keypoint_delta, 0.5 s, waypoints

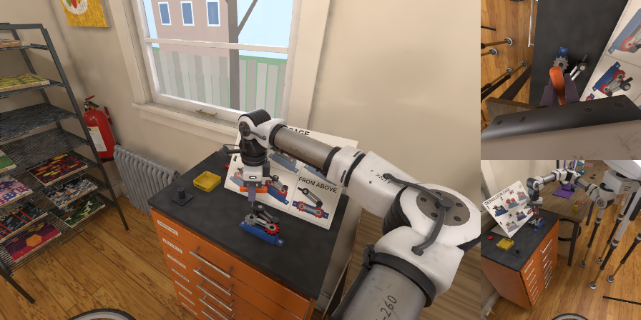R 34 442 492, 0 100 0, 7 0 100, 15. Base. Head -8 33. Camera 594, 0 55 84, 100 0 0

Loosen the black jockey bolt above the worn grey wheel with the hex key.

R502500501483500530517500474 B499500500
